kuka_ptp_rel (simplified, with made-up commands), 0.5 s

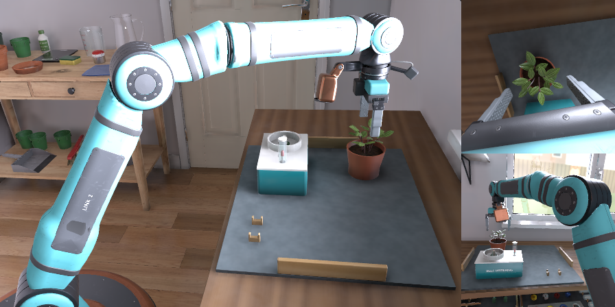R joints -38 26 67 0 87 -160, 741 522 163, 0 0 -100, 30 -95 0, 110. Camera 779 -525 633, -33 81 -48, 94 35 -6

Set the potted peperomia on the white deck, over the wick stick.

PTP_REL {A1 0.00, A2 0.22, A3 5.59, A4 0.00, A5 -5.82, A6 0.03}
